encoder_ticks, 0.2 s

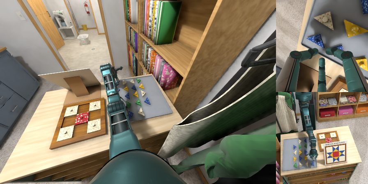R joints -19 59 60 -11 -67 -168, 727 194 902, 23 3 -97, -97 -11 -23, 24, tips 0 -21 152, 18 10 152, -17 10 152. Torso joints 525. Base. Camera 111 -2 1421, 69 -1 -72, -2 -100 0
1832,2720,2732,1925,1285,134,24,0,-21,152,18,10,152,-17,10,152,525,0,0,2048

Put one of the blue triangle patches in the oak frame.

1846,2782,2551,1903,1417,166,24,0,-21,152,18,10,152,-17,10,152,525,0,0,2048
